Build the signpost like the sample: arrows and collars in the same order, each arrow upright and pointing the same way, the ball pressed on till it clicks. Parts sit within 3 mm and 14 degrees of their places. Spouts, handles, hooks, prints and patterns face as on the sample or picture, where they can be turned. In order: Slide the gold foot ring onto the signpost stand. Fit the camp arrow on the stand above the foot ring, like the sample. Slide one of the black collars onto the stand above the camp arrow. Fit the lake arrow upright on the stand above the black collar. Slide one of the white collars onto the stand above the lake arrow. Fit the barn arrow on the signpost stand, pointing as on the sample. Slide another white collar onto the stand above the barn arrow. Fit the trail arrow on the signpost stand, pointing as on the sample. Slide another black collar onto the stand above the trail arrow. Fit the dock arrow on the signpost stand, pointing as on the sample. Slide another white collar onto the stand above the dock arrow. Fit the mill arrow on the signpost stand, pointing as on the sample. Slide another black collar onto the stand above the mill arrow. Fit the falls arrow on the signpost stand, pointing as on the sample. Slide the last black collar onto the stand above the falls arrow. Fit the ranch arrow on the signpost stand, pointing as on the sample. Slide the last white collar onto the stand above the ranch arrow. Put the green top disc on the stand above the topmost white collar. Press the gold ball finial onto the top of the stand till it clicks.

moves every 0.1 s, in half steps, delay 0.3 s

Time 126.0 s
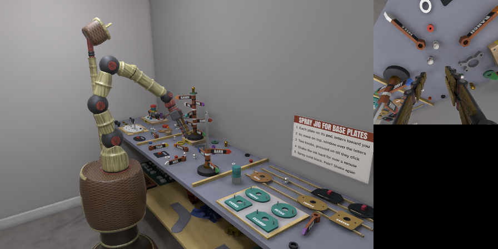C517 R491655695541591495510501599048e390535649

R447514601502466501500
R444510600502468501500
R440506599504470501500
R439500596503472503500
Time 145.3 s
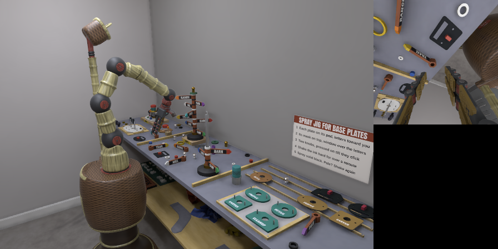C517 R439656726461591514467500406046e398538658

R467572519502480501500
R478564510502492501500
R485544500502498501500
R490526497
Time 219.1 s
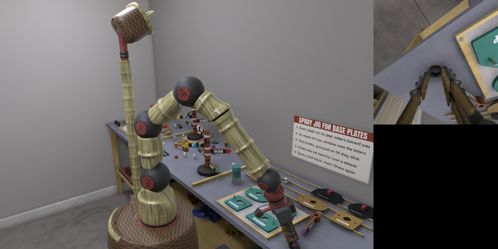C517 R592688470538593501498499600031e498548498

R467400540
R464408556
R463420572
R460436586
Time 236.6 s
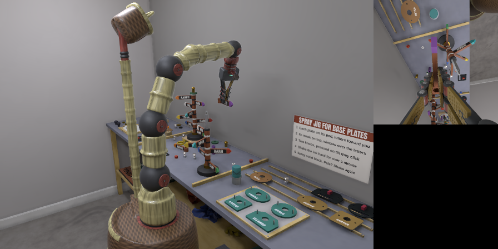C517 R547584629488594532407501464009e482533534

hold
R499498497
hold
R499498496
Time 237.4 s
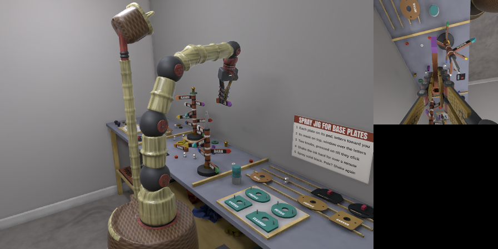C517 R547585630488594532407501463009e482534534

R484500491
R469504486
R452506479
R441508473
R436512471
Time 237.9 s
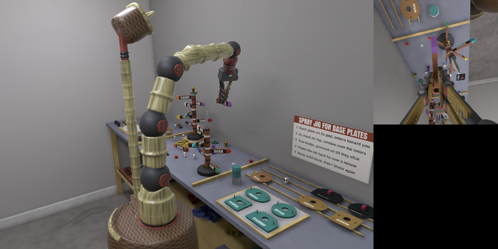C517 R545585629488594532407501463009e479533532

R439516475499498502500
R455526482
R474534488
R490536493
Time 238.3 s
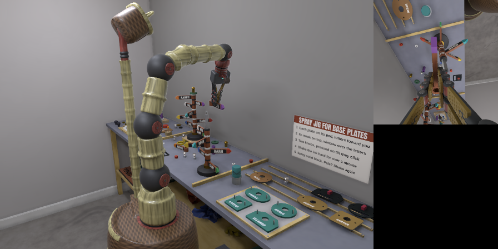C517 R533588624488594533407501463009e470531523

R495532494
R499528496
R499528497
R497532497
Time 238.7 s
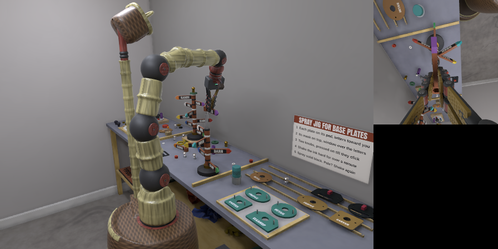C517 R528596622487594532407500462009e468531522

R497538497
R499552496
R499564496
R499560497
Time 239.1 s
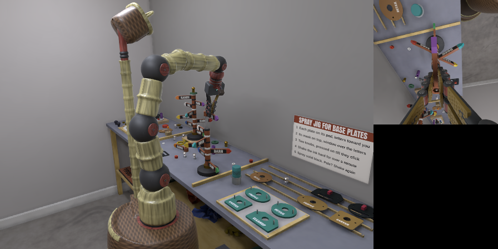C517 R528603622487594532407500462009e469532522

R499546497
R499530497
R499518497501500498514
hold
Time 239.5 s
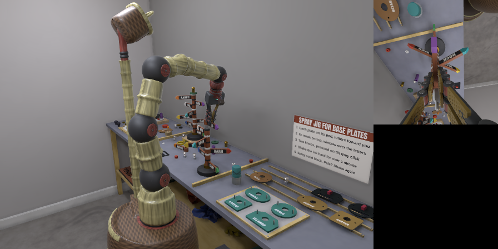C517 R528616623487594532407500462009e470533523

hold
hold
hold
hold
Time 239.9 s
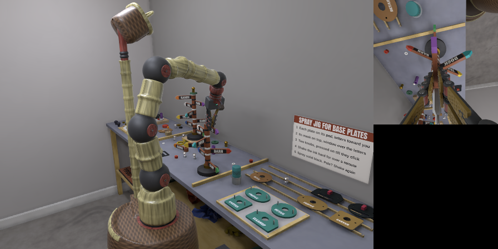C517 R528620622488594532407501462012e470533523

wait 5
R497496495
hold
hold
hold
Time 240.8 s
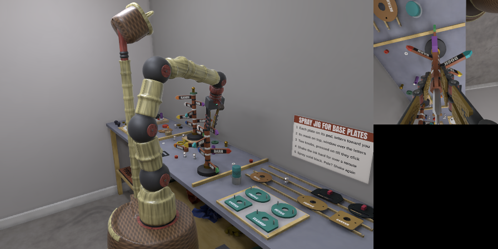C517 R528620623488594532407501462024e470533523

R499484496
R498468493500502500500
R488450490500506500500
R474444488502512501524
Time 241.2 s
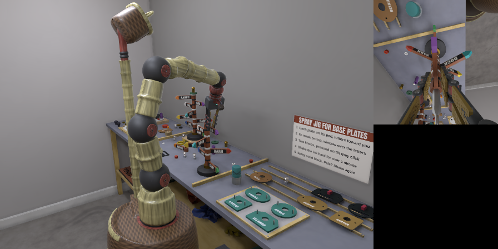C517 R528619622487594532407501462024e470533523

R456458493502522501500
R442484499500528500500
R436506505500530500500
R437518507500530500500
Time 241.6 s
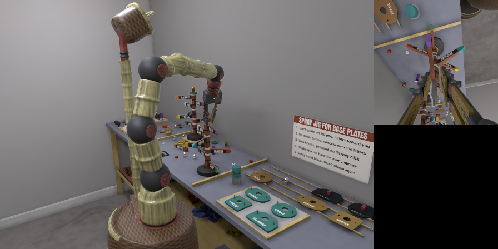C517 R523610621490594534404501471024e464532517

R443520507501526503500
R455514505501520503500
R470508501502512501500
R481504500500508500500
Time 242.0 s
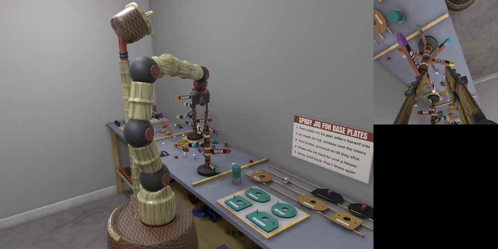C517 R510613623498594535400500492048e459532510

R490498499
hold
hold
hold
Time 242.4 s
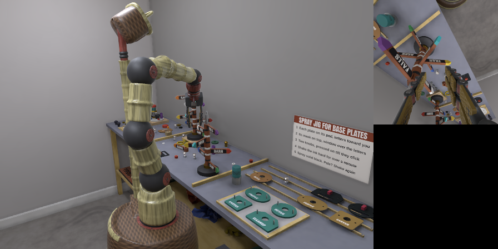C517 R506615623500594535400500499048e458532508

B500501500
B499503500
B498507500
B497511500
B496515500
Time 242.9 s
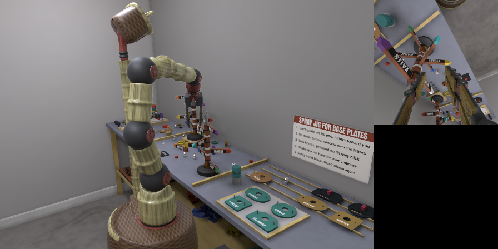C517 R506615624500594535400500499048e458532508

B495519500
B494523500
B494527500
B493530499
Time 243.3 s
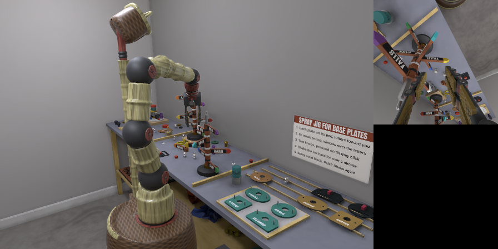C517 R503615628500594535400500499048e455532514

B492533499
B491536500
B490539500
B489542500
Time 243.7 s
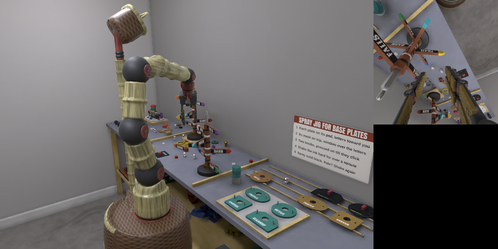C517 R497615639500594535400500499048e449532525

B488545500
B488547500
B488549499
B487551499
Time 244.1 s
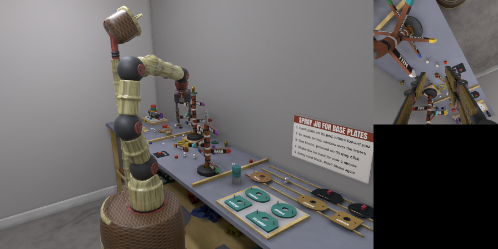C517 R489615651500594535400500499048e442532536

B487553500
B486554500
B486555500
B486557500
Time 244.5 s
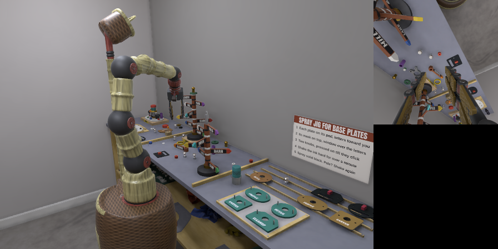C517 R477615672500594535400500500048e428532559

B486558500
B485558499
B485557499
B485557500
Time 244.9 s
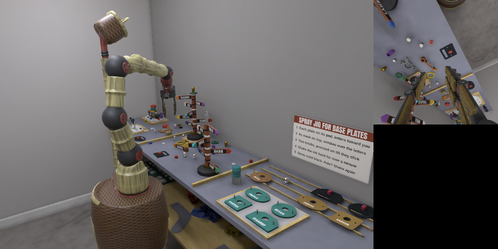C517 R466615690500594535400500499048e418532575

B486557500
B486557499
B486556499
B486555500
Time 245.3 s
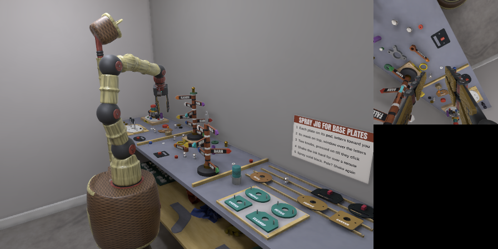C517 R452615714500594535400500500048e402532602

B486553500
B487551500
B488549500
B488547500
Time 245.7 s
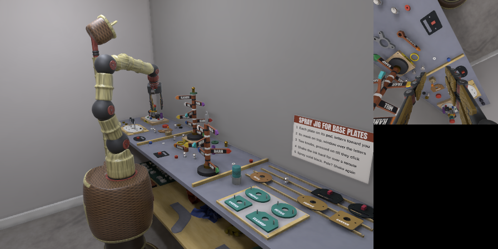C517 R441615733500594535400500500048e393532618

B489545499
B489542499
B490539500
B491536500
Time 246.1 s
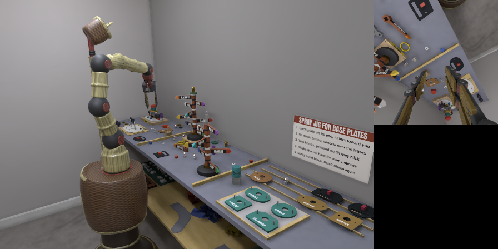C517 R429615754500594535400500500048e379532640

B492534500
B492530500
R499498497 B493526500
B494523500
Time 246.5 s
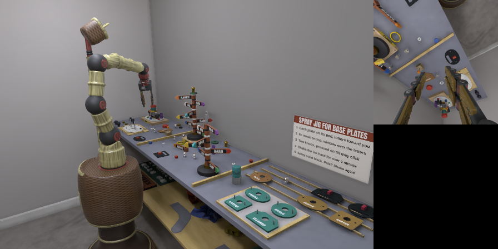C517 R420615768500594535400500500048e371532654

B495520499
B496515499
B497511500
B498508500
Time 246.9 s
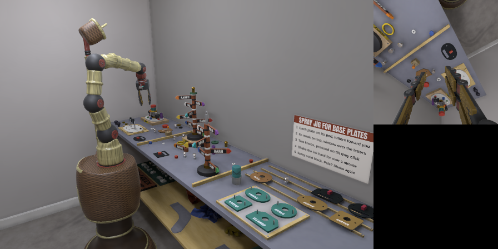C517 R415615777500594535400500500048e366532663

hold
hold
hold
hold
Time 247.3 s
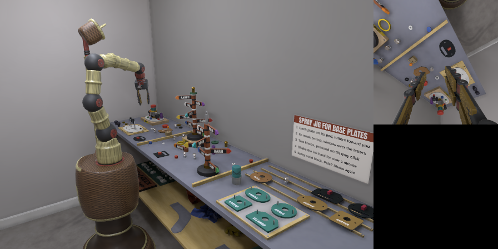C517 R412615781500594535400500500048e364532666

hold
R488498513
R481498526
R492508539500506500500
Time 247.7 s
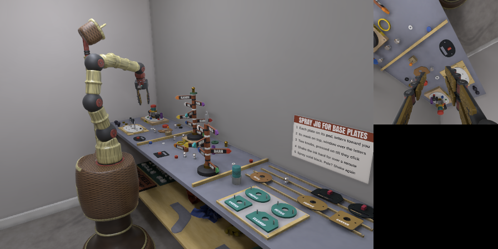C517 R413615781500594535400500500048e364532666

R510522547500516500500
R534540559502526501500
R550550568503534499500
R559556573503538499500
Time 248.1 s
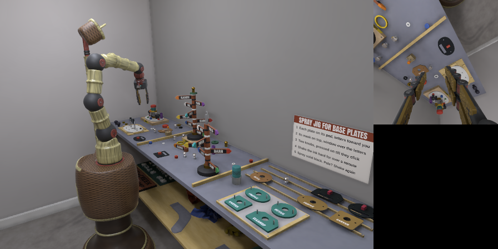C517 R411615786501594535400500502048e366532670

R561554574503540499500
R561550574503540499500
R561546574503540499500
R561544574503540497500
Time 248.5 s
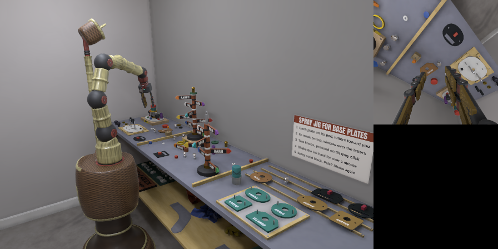C517 R422628803510594533404500528048e375535691

R561544574503540497500
R563542574503538497500
R565540573503538499500
R565536573503540499500
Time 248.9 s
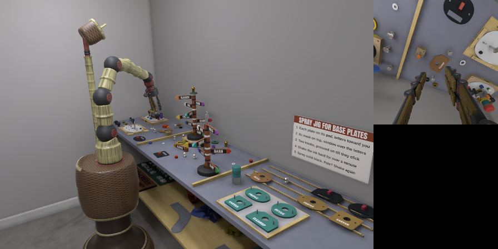C517 R434637817518594530414500551048e381539705

R565534575503540497500
R567532575503540497500
R567530575503540497500
R567534573503538497500
